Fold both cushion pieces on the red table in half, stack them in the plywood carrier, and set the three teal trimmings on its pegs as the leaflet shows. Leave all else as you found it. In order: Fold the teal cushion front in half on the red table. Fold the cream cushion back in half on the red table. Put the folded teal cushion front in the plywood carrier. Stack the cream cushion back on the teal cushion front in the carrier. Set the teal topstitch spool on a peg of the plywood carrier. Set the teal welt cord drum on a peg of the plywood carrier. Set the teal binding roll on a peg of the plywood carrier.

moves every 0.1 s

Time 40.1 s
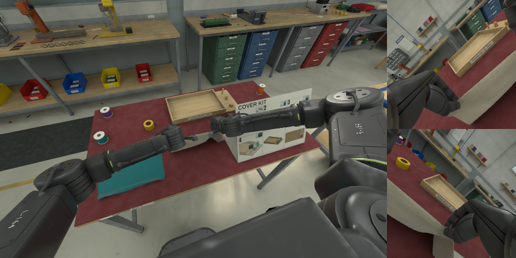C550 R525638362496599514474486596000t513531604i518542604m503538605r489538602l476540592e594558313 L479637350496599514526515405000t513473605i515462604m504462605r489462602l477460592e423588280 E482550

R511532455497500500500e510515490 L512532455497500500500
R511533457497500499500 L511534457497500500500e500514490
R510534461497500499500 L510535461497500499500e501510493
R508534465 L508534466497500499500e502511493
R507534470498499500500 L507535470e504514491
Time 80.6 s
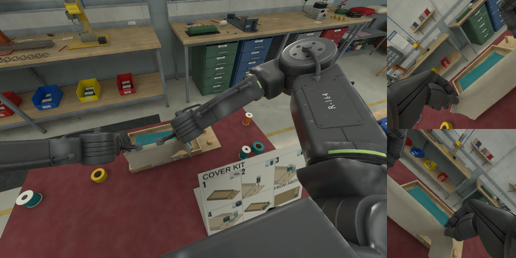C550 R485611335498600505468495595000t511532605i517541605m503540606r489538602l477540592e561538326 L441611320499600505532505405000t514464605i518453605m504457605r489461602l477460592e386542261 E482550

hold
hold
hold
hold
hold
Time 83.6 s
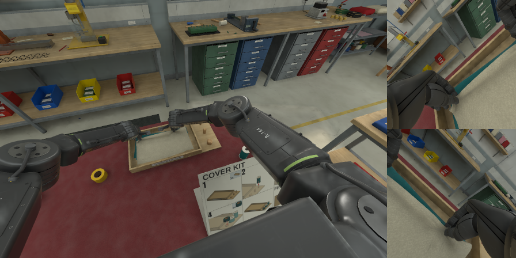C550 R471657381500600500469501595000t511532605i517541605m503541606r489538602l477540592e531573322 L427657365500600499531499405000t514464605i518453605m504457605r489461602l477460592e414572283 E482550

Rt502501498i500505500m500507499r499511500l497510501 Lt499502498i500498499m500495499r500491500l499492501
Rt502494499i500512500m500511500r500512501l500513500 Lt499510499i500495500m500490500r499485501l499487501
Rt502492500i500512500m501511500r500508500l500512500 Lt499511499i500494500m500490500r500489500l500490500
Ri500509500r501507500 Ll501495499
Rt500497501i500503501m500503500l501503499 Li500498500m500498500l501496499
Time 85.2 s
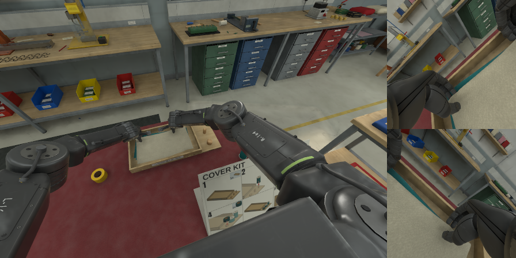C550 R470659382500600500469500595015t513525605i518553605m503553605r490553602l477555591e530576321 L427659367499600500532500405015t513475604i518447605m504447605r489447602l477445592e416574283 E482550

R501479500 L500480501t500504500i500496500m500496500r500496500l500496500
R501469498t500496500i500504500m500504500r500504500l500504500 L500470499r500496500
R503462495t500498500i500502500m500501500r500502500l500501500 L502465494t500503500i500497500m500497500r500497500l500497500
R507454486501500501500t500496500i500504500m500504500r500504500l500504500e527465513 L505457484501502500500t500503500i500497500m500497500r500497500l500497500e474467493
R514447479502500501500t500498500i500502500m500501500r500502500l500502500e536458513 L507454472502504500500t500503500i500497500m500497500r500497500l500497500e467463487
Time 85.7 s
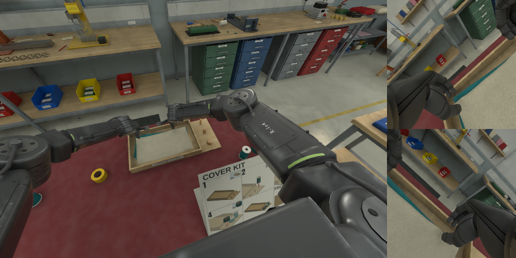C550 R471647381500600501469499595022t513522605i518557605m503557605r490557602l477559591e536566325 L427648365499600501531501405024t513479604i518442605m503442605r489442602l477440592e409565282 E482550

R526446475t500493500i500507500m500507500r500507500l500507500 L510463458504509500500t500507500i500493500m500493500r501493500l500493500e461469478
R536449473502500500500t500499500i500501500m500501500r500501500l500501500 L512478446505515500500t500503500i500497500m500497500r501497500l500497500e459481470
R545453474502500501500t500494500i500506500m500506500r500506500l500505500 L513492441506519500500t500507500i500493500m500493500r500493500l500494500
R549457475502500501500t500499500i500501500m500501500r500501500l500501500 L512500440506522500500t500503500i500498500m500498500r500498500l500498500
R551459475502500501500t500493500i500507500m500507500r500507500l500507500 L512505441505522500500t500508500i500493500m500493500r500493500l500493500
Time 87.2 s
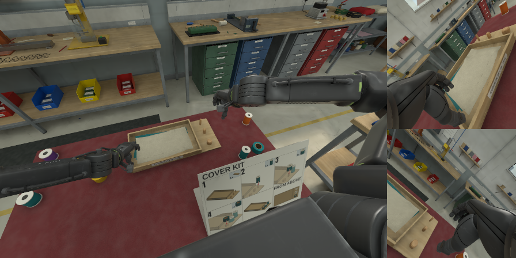C550 R526593354495599513469486594059t512504605i518575606m503575606r490576603l477575591e607540301 L435640329502599513489513402055t512495604i518427605m503426605r490426602l477425592e383559258 E482550

R518486491t500488499i500510500m500512500r500511500l500511495
R509493496t501488498i500512499m500513500r500510500
R503497498i500508498r500508499l500508496
Rr500505499 L500500499501500500500
hold
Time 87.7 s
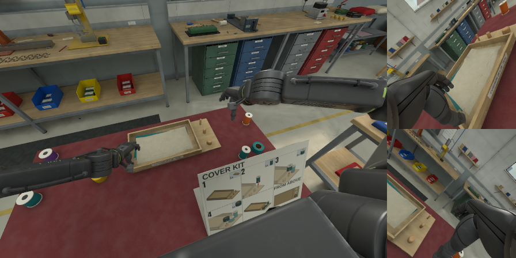C550 R531589352496599514469486594081t513490603i518587605m503590606r490589602l477588586e611542296 L435640329502599513489514402055t512495604i518427605m503426605r490426602l477425592e384559258 E482550

Rt500499500
hold
hold
hold
B500499497
B501497490
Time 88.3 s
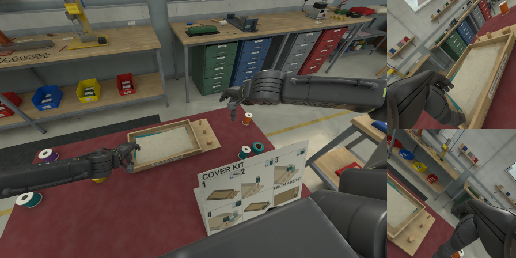C550 R531589352496599513469486594081t513489603i518586605m503590606r490590602l477588586e612542296 L435640329502599514489514402055t512495604i518427605m503426605r490426602l477425592e384560258 E482550

B502495479
B502492467
B502489457
B503486448
B504484439
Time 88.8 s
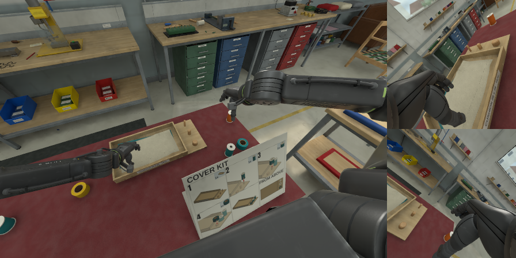C550 R531589352496599513469486594081t513489603i518586605m503590606r490590602l477588586e612542296 L435641329502599514489514402055t512495604i518427605m503426605r490426602l477425592e384560258 E482550

B504483432
B504482428
B504480425
B504480423
B504480422
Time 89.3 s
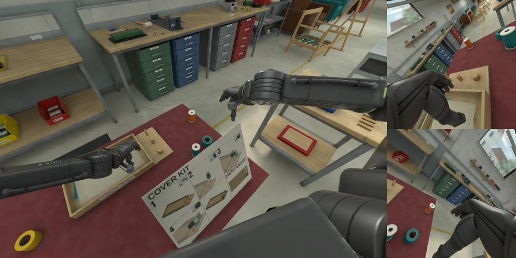C550 R531589351496599513469486594081t513489603i518586605m503590606r490590602l477588586e612542295 L435640329502599514489514402055t512495604i518427605m503426605r490426602l477425592e384560258 E482550

B504480424
B504481427
B504483432
L499499498 B503484439
B503486447
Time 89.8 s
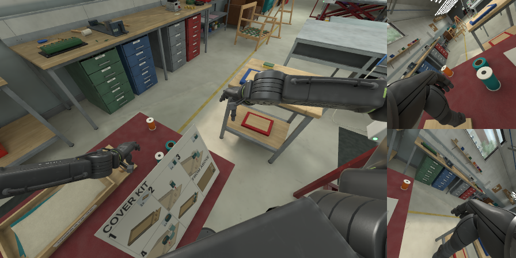C550 R531589351495599513469486594081t513489603i518586605m503590606r490590602l477588586e611542295 L435640329501599514489514402055t512495604i518427605m503426605r490426602l477425592e383560257 E482550

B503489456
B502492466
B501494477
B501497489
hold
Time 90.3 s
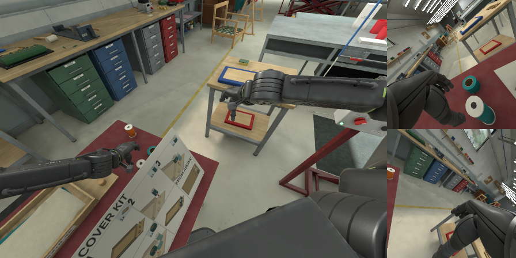C550 R531589351495599513469486594081t513489603i518586605m503590606r490590602l477588586e611542296 L434640329501599514489514402055t512495604i518427605m503426605r490426602l477425592e383560257 E482550

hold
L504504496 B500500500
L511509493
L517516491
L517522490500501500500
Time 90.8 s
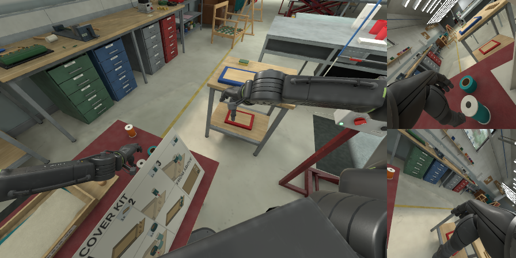C550 R531589352496599513469486594081t513489603i518586605m503590606r490590602l477588586e611542296 L438643328501599514489514402055t512495604i518427605m503426605r490426602l477425592e384563259 E482550

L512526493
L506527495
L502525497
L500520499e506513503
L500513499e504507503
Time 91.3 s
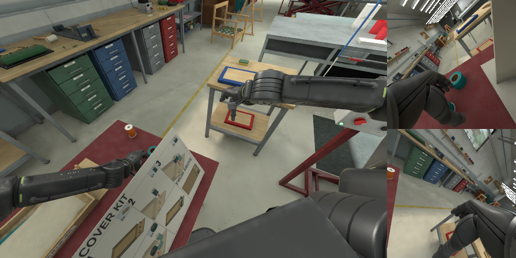C550 R531589352496599513469486594081t513489603i518586605m503590606r490590602l477588586e611542296 L441654326502599514488514402055t512495604i518427605m503426605r490426602l477425592e387571260 E482550

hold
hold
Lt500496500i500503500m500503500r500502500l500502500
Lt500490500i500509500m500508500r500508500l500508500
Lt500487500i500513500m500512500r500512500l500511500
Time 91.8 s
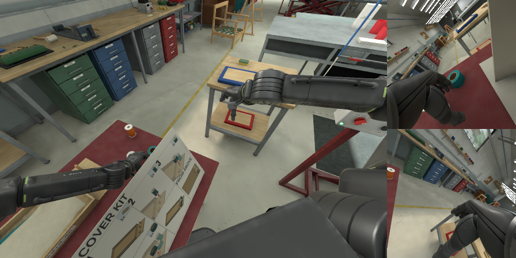C550 R531589352496599513469486594081t513489603i518586605m503590606r490590602l477588586e611542296 L441655326502599514488514402049t512491604i518430605m503429605r490429602l477428592e388571260 E482550

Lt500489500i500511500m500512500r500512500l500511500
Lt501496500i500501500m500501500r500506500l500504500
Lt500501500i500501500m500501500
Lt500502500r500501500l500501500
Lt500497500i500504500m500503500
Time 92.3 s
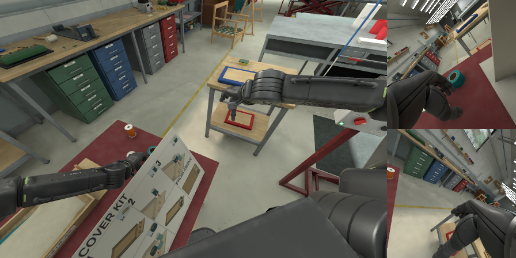C550 R531589352496599513469486594081t513489603i518586605m503590606r490590602l477588586e611542296 L441655326502599514488514402032t513484604i518439605m503438605r490439602l477437592e388571260 E482550

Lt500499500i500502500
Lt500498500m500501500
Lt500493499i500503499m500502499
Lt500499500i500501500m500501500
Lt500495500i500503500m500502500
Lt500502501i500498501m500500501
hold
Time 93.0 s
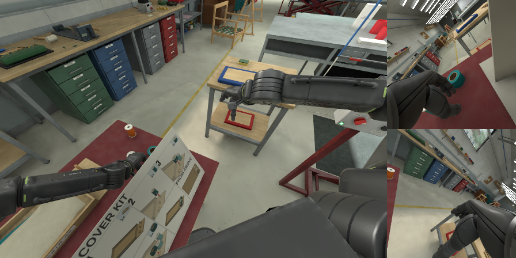C550 R531589352496599513469486594081t513489603i518586605m503590606r490590602l477588586e611542296 L441655326502599514488514402024t513478605i518442605m503441605r490440602l477438592e388571260 E482550

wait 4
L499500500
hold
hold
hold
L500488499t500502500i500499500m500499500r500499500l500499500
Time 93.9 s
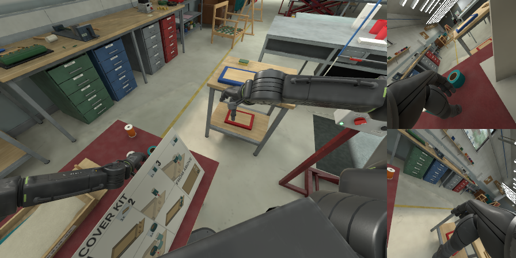C550 R531589352496599513469486594081t513489603i518586605m503590606r490590602l477588586e611542296 L440655326502599514488514402026t513480605i518441606m503441606r490440602l477438592e388571260 E482550

L500476499
L497468501500499500500t500504500i500497500m500497500r500497500l500497500
L494468503500497500500t500501500i500499500m500499500r500499500l500499500
L489475507500495500500t500505500i500495500m500495500r500495500l500495500e496482500
L486483510500494500500t500501500i500499500m500499500r500499500l500499500e498485502
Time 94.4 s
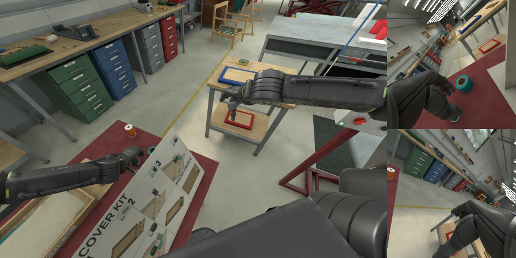C550 R531589352496599513469486594081t513489603i518586605m503590606r490590602l477588586e611542296 L439645328501599514491514401032t512483605i518438606m503438606r490437602l477436592e385565259 E482550

L483490513500493499500t500506500i500494500m500494500r500494500l500494500
L481493515500492500500t500501500i500499500m500500499r500499500l500500499
L480494515500491500500t500506500i500494500m500494500r500494500l500495500
L479494515500491500500t500501500i500499500m500499500r500499500l500499500
L481495514500492500500t500506500i500494500m500494500r500494500l500494500
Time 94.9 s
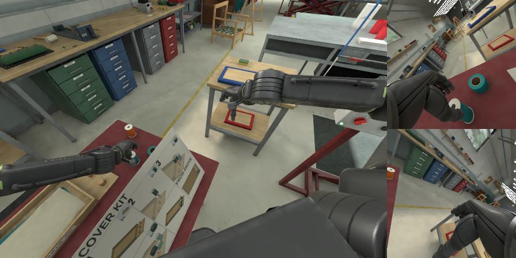C550 R531589351496599513469486594081t513489603i518586605m503590606r490590602l477588586e611542296 L431641334500599514502514401044t512489605i518432606m503432606r490431602l477430592e385561260 E482550

L483496512500493500500t500506500i500494500m500494500r500494500
L489497508r500495500
L494498504
hold
hold
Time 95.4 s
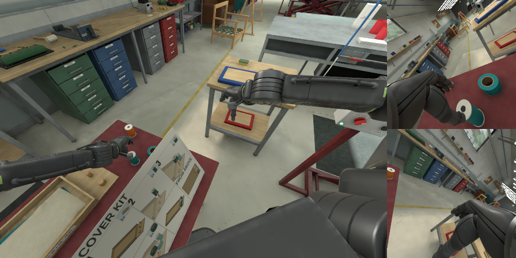C550 R531589351496599513469486594081t513489603i518586605m503590606r490590602l477588586e611542296 L426640338499599513508513401055t512494605i518426606m503427606r489426602l477426592e385561260 E482550

hold
L497509497
L495519496e502511500
L494528495e504516501
L496531497e507518504
L498530498
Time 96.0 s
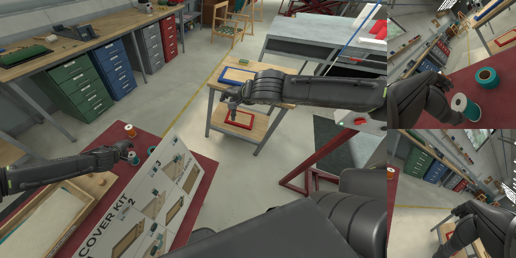C550 R531589352496599513469486594081t513489603i518586605m503590606r490590602l477588586e611542296 L425648337499599513508513401055t512495605i518426606m503426606r489426602l477426592e386565260 E482550

L500526498
L501517498
hold
L500502499
Lt500499500m500503500r500502500l500502500
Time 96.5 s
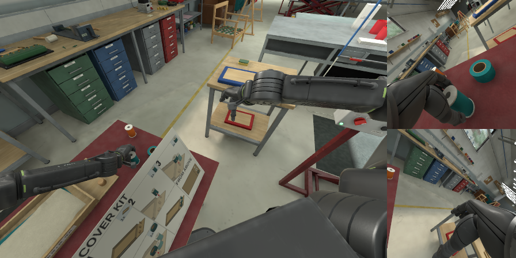C550 R531589351496599513469486594081t513489603i518586605m503590606r490590602l477588586e611542296 L425656337499599514508514401055t512495605i518426606m503426606r489426602l477426592e388570261 E482550

Lt500494500i500506500m500509500r500508500l500508500
Lt500490500i500509500m500512500r500512500l500512500
Lt500490500i500510500m500511500r500512500
Lt500491500i500507500m500506500r500505500l499504500
Lt500503499i500507499m500501499r500503500l499502500
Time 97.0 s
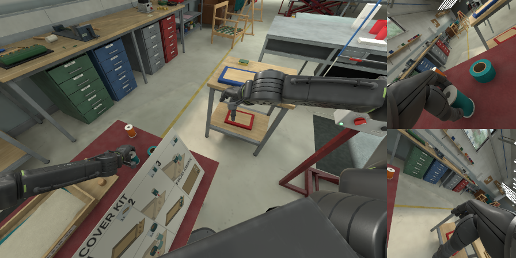C550 R531589351496599513469486594081t513489603i518586605m503590606r490590602l477588586e611542296 L425656337499599514508514401037t512487605i518436606m503438606r489439603l477438592e388570261 E482550

Lt501497499i499503499m500502499r500504500l500504500
Lt501492498i499504499m500503499
Lt501488499
Lt500492500i500502500
Lt500492499i500504499
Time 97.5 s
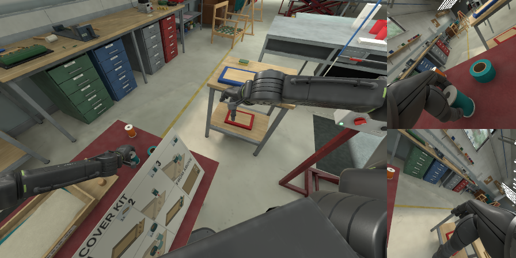C550 R531589351496599513469486594081t513489603i518586605m503590606r490590602l477588586e611542296 L425656337499599514508514401036t513486605i517437605m503438605r490443602l477442592e388570261 E482550

hold
Lt500491498i500507499m500505499r500503500l500502500
hold
hold
L500489499
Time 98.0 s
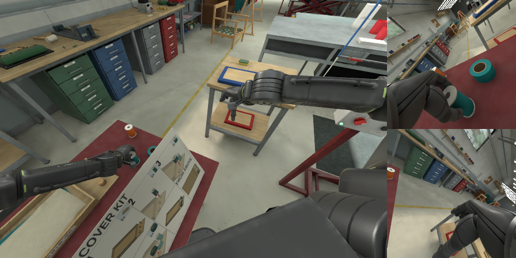C550 R531589351496599513469486594081t513489603i518586605m503590606r490590602l477588586e611542296 L425656337499599514508514401035t512487604i518438605m503439605r490446602l477443592e388570261 E482550

L500477499
L499460499
L499449498e489465495
L495442498500498500500t500488499e488461492
L488444497500496500500t501487498m501505499e488464488
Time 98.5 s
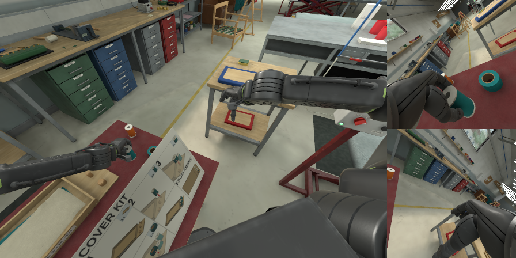C550 R531589351496599513469486594081t513489603i518586605m503590606r490590602l477588586e611542296 L424640337499599514509514401035t512487604i518438605m503439605r490446602l477444592e384560259 E482550

L471459494500490500500t501486498i500507499e487473482
L453477492500485500500e487484478
L440492489500481500500e487493475
L434498489500479500500
L433500489500479500500
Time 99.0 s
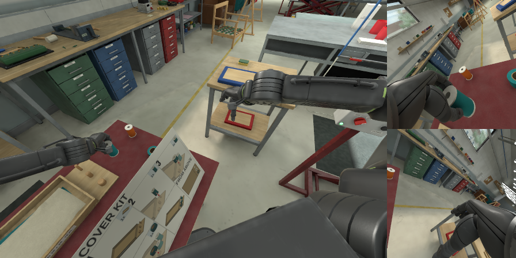C550 R531589352496599513469486594081t513489603i518586605m503590606r490590602l477588586e611542296 L405630334496599513529514405035t512486604i518438605m504439606r490446602l477444592e378553249 E482550

L433501489500478500500
L433501488500478501500e494500484
L434501488500479501500e495498486
L437501489500480501500
L443500490500481500500
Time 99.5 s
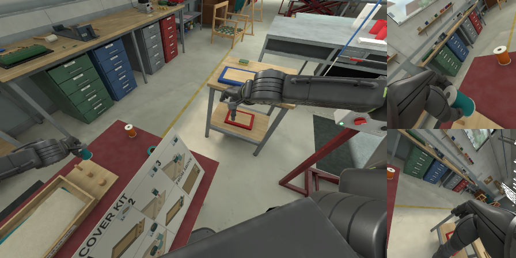C550 R531589352496599513469486594081t513489603i518586605m503590606r490590602l477588586e611542296 L377630329493599511557514419035t512486604i518438605m504439606r490446602l477444592e375553241 E482550

L457500492500486500500
L472500494500491501500
L486499497500495501500
hold
hold
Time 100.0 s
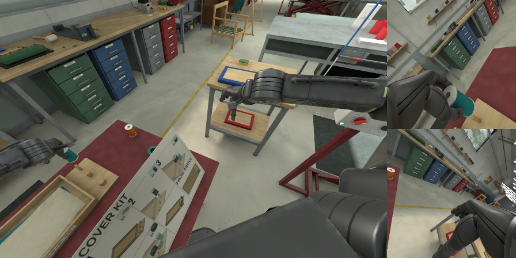C550 R531589352496599514469486594081t513489603i518586605m503590606r490590602l477588586e612542296 L365630327491599510568514428035t512486604i518438605m504439606r490446602l477444592e375553240 E482550

Lm500506498
hold
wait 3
L501499499
hold
hold
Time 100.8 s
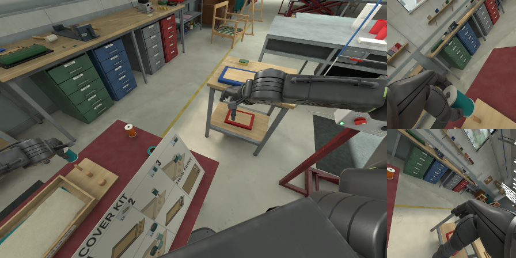C550 R531589352496599513469486594081t513489603i518586605m503590606r490590602l477588586e611542296 L365630327491599510568514428035t512486604i518438605m503439605r490446602l477444592e375553240 E482550

L498508497
L494517496499500499500
L494523496
L495524497e504508511
L498520498e504507511
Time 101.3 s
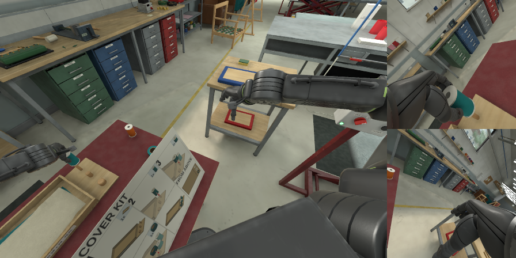C550 R531589352496599513469486594081t513489603i518586605m503590606r490590602l477588586e612542296 L363638326492599509568512428035t512486604i518438605m503439605r490446602l477444592e376556241 E482550

L500516499e504506510
L501514499e503508506
L501514499
L500517498
L499522498
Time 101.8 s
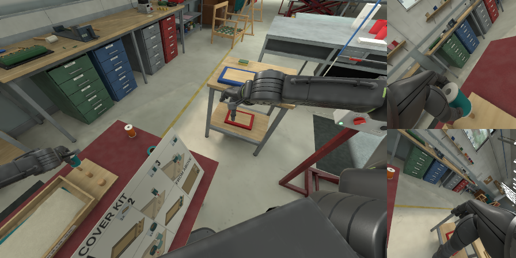C550 R531589352495599514469486594081t513489603i518586605m503590606r490590602l477588586e610542296 L363644327491599509568513428034t513485604i519437606m503440605r490446602l477444592e376559244 E482550

L498525498
L498525498
L498523497
L498520496t497489499i499510499
L498515496
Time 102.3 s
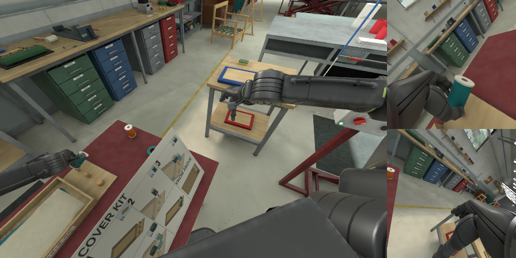C550 R531589352495599514469486594081t513489603i518586605m503590606r490590602l477588586e611542296 L363651327491599510568513427035t516485604i519436606m503440604r489445602l477444592e378564246 E482550

hold
Lt495488498i499510498r500502499
hold
hold
L497507494
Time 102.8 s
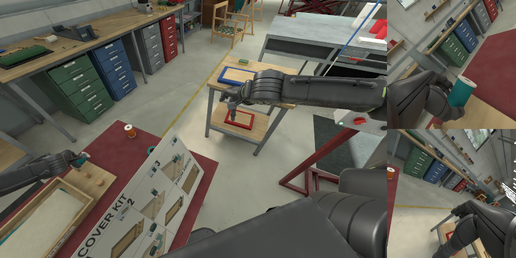C550 R531589352496599513469486594081t513489603i518586605m503590606r490590602l477588586e610542296 L363652328491599510567513427035t516486604i519436606m504440604r489445602l477444592e378564247 E482550

L497503494t494488498
L497496495
L496487495
L497478495e495485494
L498472497
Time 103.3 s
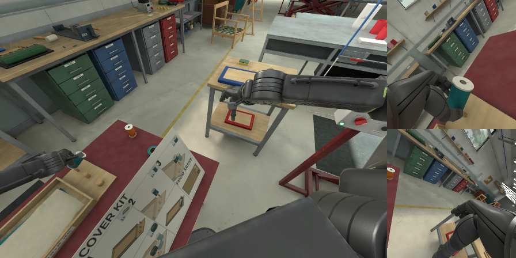C550 R531589351496599513469486594081t513489603i518586605m503590606r490590602l477588586e612542296 L363647326492599509568512428035t510487604i518438606m503440605r489446602l477444592e378562245 E482550

L500473498t499489498i499506499
L501480500t501490499i499505499m500504499
L501488500t502490499
hold
hold
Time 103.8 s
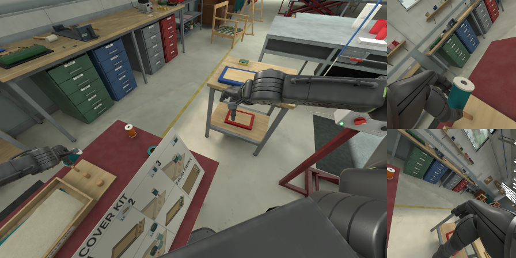C550 R531589352496599513469486594081t513489603i518586605m503590606r490590602l477588586e611542296 L363641326491599509568512428035t511487605i518438605m503440605r489446602l477444592e376558243 E482550

hold
Lt501487498i500506499
L502499499t502486498i500507499m500505499
L506499501502500498500
L513498503505499495500i499507499
L522497506509499492500
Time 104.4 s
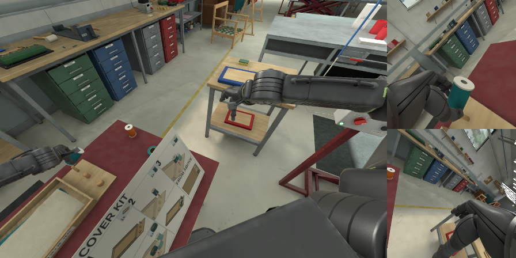C550 R531589352496599513469486594081t513489603i518586605m503590606r490590602l477588586e611542296 L366641327495599512569513428035t512487605i518437606m503440605r489446602l477444592e376558242 E482550

L530497508512498489500
L535498510515498486500
L538500511516498485500e501512498
L539502512517498484500
L540504512517499485500t500490499i500506499m501504499
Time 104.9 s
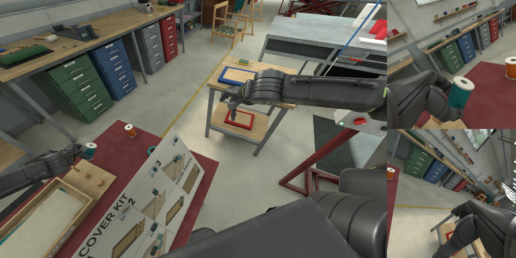C550 R531589352496599513469486594081t513489603i518586605m503590606r490590602l477588586e611542296 L381641333513593534573514433035t512487605i518437606m503440605r489446602l477444592e376562241 E482550

L539506512516498485500
L539508511516498485500
L539509511516498484500i499505499
L540510511517498484500e511531503
L539511512517498485500t501488498i499506499e514535502
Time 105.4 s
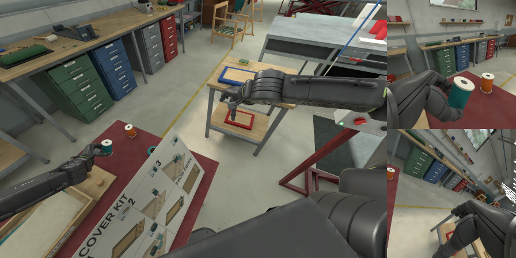C550 R531589352496599513469486594081t513489603i518586605m503590606r490590602l477588586e611542296 L398644339531578555578512438035t512487605i518437606m503440605r489446602l477444592e379574241 E482550

L539514512516499485500t501487498e518542500
L532521509513499488500t501485498i500507499e522548496
L523527506510499491500t501486498m500505498e525548493
L513529502506499495500e524542493
L505527500e521533494
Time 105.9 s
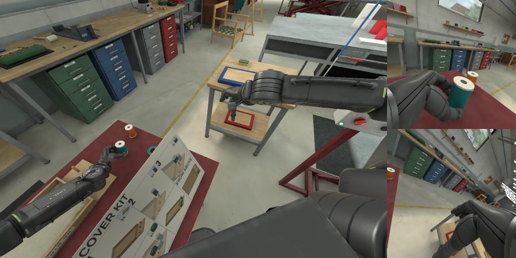C550 R531589352496599513469486594081t513489603i518586605m503590606r490590602l477588586e611542296 L409652344540564566580510441035t512486605i518437606m503440605r489446602l477444592e388592239 E482550

L501519498501499499500
Lt501489498m500504499
L500503499t501491499i499505499
Lt501490499
hold
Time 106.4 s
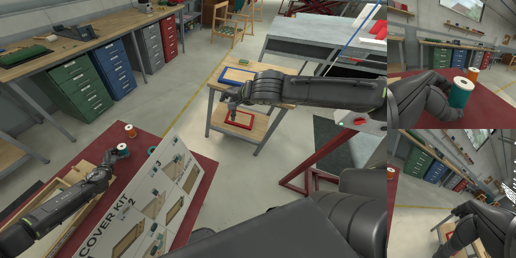C550 R531589352496599513469486594081t513489603i518586605m503590606r490590602l477588586e611542296 L410657344541563566581510442035t512487605i518437606m503440605r489446602l477444592e391597238 E482550

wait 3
L499499499
hold
hold
L500503499
L500507499
L500510499e509512498
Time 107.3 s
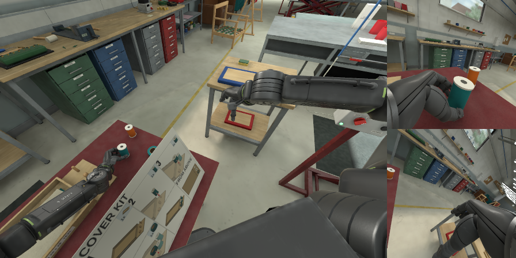C550 R531589352496599513469486594081t513489603i518586605m503590606r490590602l477588586e611542296 L409659344540563566581510442035t512487605i518437606m503440605r489446602l477444592e392598238 E482550

L500511499t500492499i500504499m501503499
Lt500497500i500501500m500501500
Lt500501500i500499500m500499500r500499500l500499500
L500501498t500501500i500499500m500499500r500498500l500498500
Lt500502500i500498500m500498500r500497500l500497500
